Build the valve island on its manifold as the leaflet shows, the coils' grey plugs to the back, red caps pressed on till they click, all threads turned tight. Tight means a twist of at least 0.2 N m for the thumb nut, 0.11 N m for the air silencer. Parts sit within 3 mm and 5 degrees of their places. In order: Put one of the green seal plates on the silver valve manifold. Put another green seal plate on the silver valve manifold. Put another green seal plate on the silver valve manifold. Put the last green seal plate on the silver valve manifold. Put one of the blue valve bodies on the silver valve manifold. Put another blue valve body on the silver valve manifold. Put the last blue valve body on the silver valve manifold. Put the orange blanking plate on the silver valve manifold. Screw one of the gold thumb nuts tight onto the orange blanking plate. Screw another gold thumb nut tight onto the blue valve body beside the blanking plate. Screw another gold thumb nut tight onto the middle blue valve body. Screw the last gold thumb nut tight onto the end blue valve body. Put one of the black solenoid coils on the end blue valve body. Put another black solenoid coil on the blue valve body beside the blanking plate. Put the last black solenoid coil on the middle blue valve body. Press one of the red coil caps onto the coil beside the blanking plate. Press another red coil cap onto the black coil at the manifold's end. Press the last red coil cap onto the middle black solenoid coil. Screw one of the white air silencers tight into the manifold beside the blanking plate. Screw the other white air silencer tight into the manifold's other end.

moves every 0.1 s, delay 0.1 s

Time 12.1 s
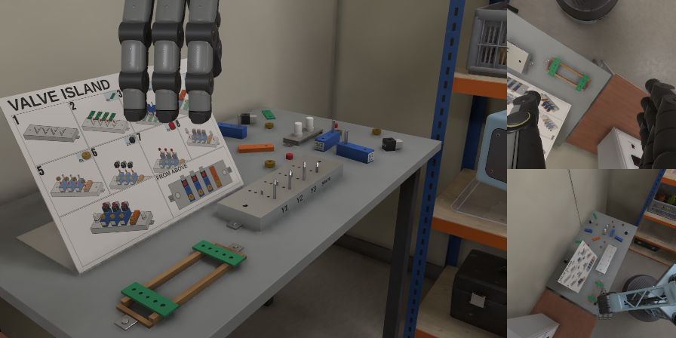C523 R487529376501600501485501401152t500408676i530590678m500590678r470590678e584397374

R500500478499496500500 B500500481
R500500479499496500500 B500500482
R500500480500496500500 B500500483
R500499481500496500500e501500492 B500500484
R500500481500496500500 B500500485
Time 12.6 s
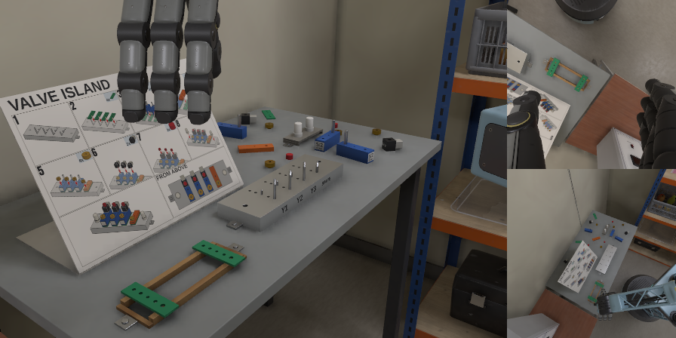C523 R487529375501600500486501401152t500408676i530590678m500590678r470590678e585397375

R500500483500497500500 B500500485
R500500484500497500500 B500500486
R500499485500497501500 B500500487
R501500485500497500500 B500500488
R501500486500498500500 B500500488
